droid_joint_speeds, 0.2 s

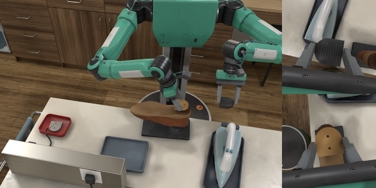R joints 74 24 -55 92 -95 95 -24, 630 -37 188, 4 43 -90, 100 -7 1, 55. L joints 88 36 -68 102 71 -98 -123, 654 153 236, 42 -3 -91, -8 -100 0, 58. Torso joints 622. Camera 1578 -158 1180, -71 -3 -71, -4 100 -1

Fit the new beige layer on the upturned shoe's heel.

[-0.02, -0.06, -0.02, -0.02, 0.01, -0.03, 0.01, 0.61, 0.00, 0.00, 0.00, 0.00, 0.00, 0.00, 0.00, 0.57, 0.000]
